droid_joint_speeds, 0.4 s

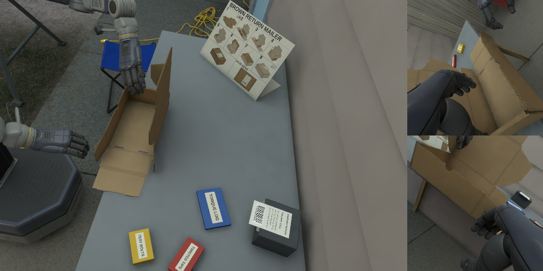R joints 97 43 -120 121 19 -39 29, 437 -152 836, 30 22 -93, 91 23 35, 48, tips 15 15 125, 21 78 126, 4 79 125, -12 79 122, -28 81 109. L joints 36 67 -65 83 80 -68 -62, 583 84 952, 44 -2 -90, 0 100 -2, 88, tips 15 5 124, 21 -98 125, 4 -99 125, -12 -98 122, -28 -99 105. Torso joints 538. Base. Camera 793 -675 1663, 4 63 -77, 98 12 15

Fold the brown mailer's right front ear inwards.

[-0.02, 0.01, -0.03, -0.06, -0.06, 0.06, 0.06, 0.50, 0.000, 0.000, 0.000, 0.000, 0.000, 0.000, 0.000, 0.000, 0.000, 0.000, 0.000, 0.000, 0.000, 0.000, 0.000, -0.35, -0.16, -0.08, -0.43, -0.15, 0.32, -0.16, 0.08, 0.000, 0.000, 0.000, 0.000, 0.000, 0.000, 0.000, 0.000, 0.000, 0.000, 0.000, 0.000, 0.000, 0.000, 0.000, 0.003, 0.000, 0.000, 0.000]
